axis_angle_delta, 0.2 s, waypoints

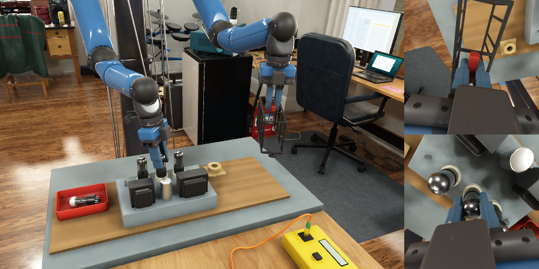R 606 -85 126, 11 13 -98, 74 -67 0, 28. L 673 244 285, 0 0 -100, -47 -88 0, 14. Base. Camera 1378 -295 634, -81 36 -46, 40 92 2

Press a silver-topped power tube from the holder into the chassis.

right position: 0.0 0.0 -0.7; rotation: 0.97 0.05 -0.23 0.1; gripper: 0.0
left position: 0.3 0.0 -0.1; rotation: 0.11 0.99 0.00 0.2; gripper: 0.0
base: 0.0 0.0 0.0
